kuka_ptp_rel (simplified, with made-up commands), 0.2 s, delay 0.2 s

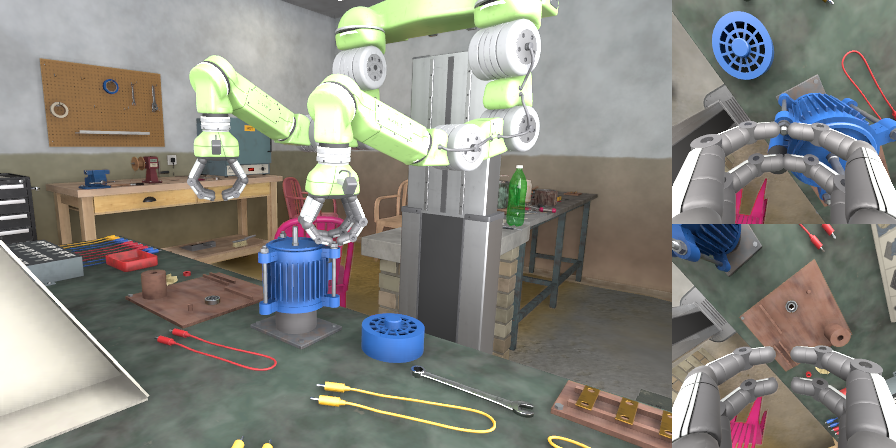R joints 3 -3 79 41 100 165 132, 523 -242 231, -5 -7 -100, 84 -55 0, 14, tips 19 -15 131, 18 15 130, -18 15 130, -18 -15 131. L joints -17 -12 76 47 64 -146 -132, 483 52 173, -5 -7 -100, 87 -49 -1, 7, tips 19 11 131, 18 -12 132, -18 -6 129, -18 6 130. Torso joints 809. Base. Camera 1076 572 356, -75 -64 -18, -65 76 1

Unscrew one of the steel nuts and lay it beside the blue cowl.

R: PTP_REL {A1 0.00, A2 0.09, A3 -0.09, A4 -0.01, A5 0.02, A6 -0.02, A7 0.02}
R: GRIP(14.4)
L: PTP_REL {A1 -0.12, A2 -1.27, A3 2.88, A4 -2.67, A5 -4.88, A6 5.32, A7 20.39}
L: GRIP(0.0)
L: SET_thumb({thumb_x 0.0, thumb_y -1.4, thumb_z -0.9})
L: SET_index({index_x 0.0, index_y 2.0, index_z -1.5})
L: SET_middle({middle_x 0.0, middle_y 1.6, middle_z -1.4})
L: SET_ring({ring_x 0.0, ring_y -2.2, ring_z -1.0})
